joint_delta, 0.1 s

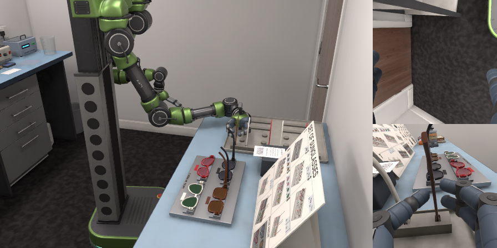R joints -14 17 79 95 78 -5, 573 -332 972, -23 -97 -7, -97 23 1, 12, tips 0 -15 146, 12 14 147, -12 14 147. L joints -3 -47 142 0 -103 -12, 234 193 821, 51 -16 -84, -82 20 -53, 126, tips 0 75 145, 12 -74 147, -12 -74 147. Torso joints 595. Base. Camera 461 -1624 1652, -7 89 -44, 100 7 -2

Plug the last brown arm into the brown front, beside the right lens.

R499501499500501500490t500504500i500496500m500495500 B500500500
